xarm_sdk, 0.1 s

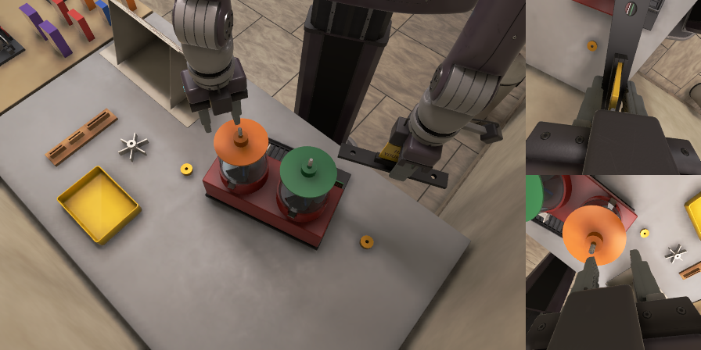R 413 -183 1117, 0 -1 -100, 56 -83 0, 44. L 398 155 1084, 0 -1 -100, -100 6 0, 29. Base. Camera 756 -4 1667, -42 -12 -90, -27 96 0
right.set_servo_cartesian([412.6, -183.1, 1116.8, 179.9, 0.4, 34.4])
right.set_gripper_position(400)
left.set_servo_cartesian([398.4, 154.9, 1084.0, 180.0, -0.5, -93.3])
left.set_gripper_position(262)
base.move(0.0, 0.0, 0.0)

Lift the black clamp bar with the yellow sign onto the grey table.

right.set_servo_cartesian([418.0, -133.5, 1123.0, 180.4, 0.5, 32.9])
left.set_servo_cartesian([395.4, 188.4, 1046.2, 179.9, 0.2, -92.5])
left.set_gripper_position(183)
base.move(0.0, 0.1, 0.0)
